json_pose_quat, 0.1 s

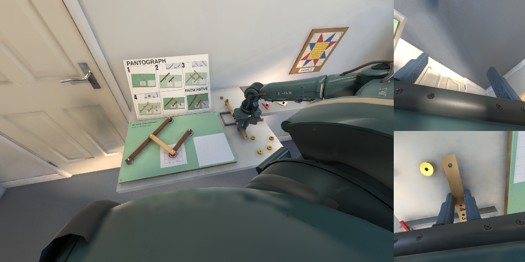R 347 -493 26, 0 -1 -100, 40 92 -1, 19. L 415 379 329, 0 0 -100, 0 100 0, 110. Base. Head -35 49. Camera 94 -44 533, 54 -37 -75, -57 -82 0
{"right": {"position": [0.347, -0.493, 0.026], "rotation": [0.001, 0.205, 0.979, -0.003], "gripper": 0.019}, "left": {"position": [0.415, 0.379, 0.329], "rotation": [0.002, -0.001, 1.000, 0.001], "gripper": 0.110}, "base": [0.000, 0.000, 0.000], "head": [-0.604, 0.851]}

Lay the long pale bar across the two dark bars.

{"right": {"position": [0.347, -0.493, 0.041], "gripper": 0.000}}
